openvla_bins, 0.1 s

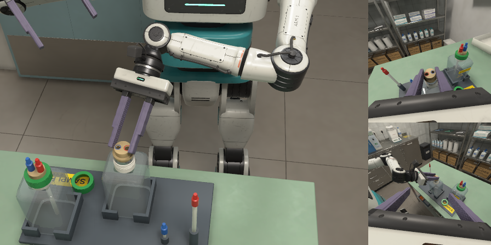R -266 -215 1089, 54 84 10, -82 54 -20, 128. L -137 51 1074, -30 95 -13, -94 -26 22, 37. Camera 1088, 0 -66 -75

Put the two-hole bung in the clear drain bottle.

128 128 128 128 128 128 255 127 129 129 128 129 129 53
